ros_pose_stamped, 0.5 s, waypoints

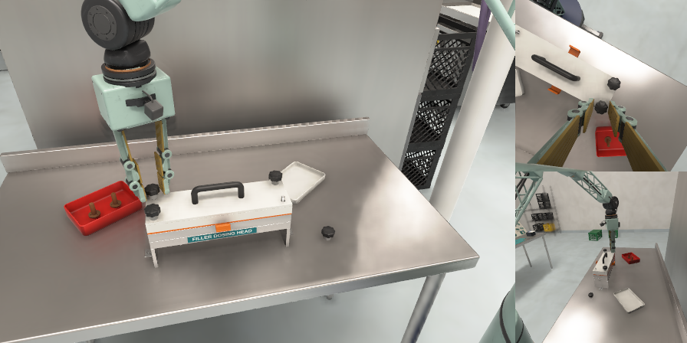R 740 -448 1016, 0 0 -100, 94 33 0, 38. Base. Camera 674 234 1505, -19 -80 -57, -97 23 1
pose: {position: {x: 0.7398, y: -0.4484, z: 1.0164}, orientation: {x: -0.577, y: -0.817, z: 0.002, w: 0.002}}
gripper: {position: 0.0379}
base: {forward: 0.0000, left: 0.0000, turn_left: 0.000}

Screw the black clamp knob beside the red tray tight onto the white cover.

pose: {position: {x: 0.7398, y: -0.4485, z: 1.0163}, orientation: {x: -0.609, y: -0.793, z: 0.002, w: 0.002}}
gripper: {position: 0.0000}
base: {forward: -0.0001, left: 0.0000, turn_left: 0.000}
